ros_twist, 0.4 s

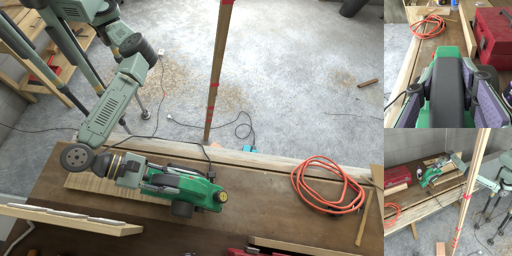R 634 -612 237, 90 -1 -44, -1 -100 -1, 33. Camera 707 -706 781, -7 45 -89, 99 15 0

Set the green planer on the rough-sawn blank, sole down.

twist: {linear: {x: -0.228, y: -0.017, z: 0.005}, angular: {x: 0.01, y: 0.05, z: 0.01}}
gripper: {position: 0.015}
